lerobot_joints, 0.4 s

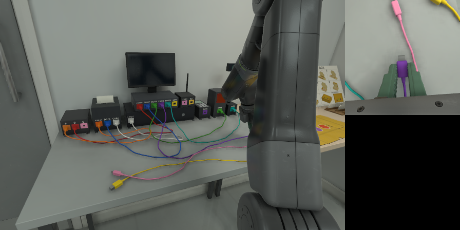R joints 23 33 96 -26 49 92, 452 -312 846, -4 -34 -94, -99 13 0, 15. Torso joints 330. Base. Camera -60 241 1195, 87 -31 -39, -32 -95 3
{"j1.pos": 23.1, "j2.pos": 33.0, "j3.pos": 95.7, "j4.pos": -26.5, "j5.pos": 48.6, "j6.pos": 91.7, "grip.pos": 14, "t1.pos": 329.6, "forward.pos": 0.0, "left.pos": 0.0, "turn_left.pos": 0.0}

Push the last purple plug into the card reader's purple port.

{"j1.pos": 21.4, "j2.pos": 31.5, "j3.pos": 94.4, "j4.pos": -24.7, "j5.pos": 45.5, "j6.pos": 75.0, "grip.pos": 0, "t1.pos": 329.6, "forward.pos": -0.2, "left.pos": 0.0, "turn_left.pos": 0.0}
